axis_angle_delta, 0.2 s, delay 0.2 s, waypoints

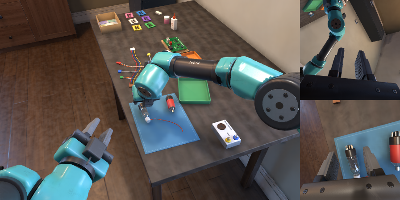R 872 82 73, 55 -4 -83, -19 -98 -8, 54. L 598 286 286, 81 -57 -12, 48 53 70, 26. Camera 222 302 708, 68 -26 -69, -39 -92 -4

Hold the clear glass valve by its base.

right position: 1.0 0.5 -0.5; rotation: -0.69 -0.15 0.70 7.5
left position: 0.0 0.1 0.0; rotation: -0.52 0.72 0.47 0.2
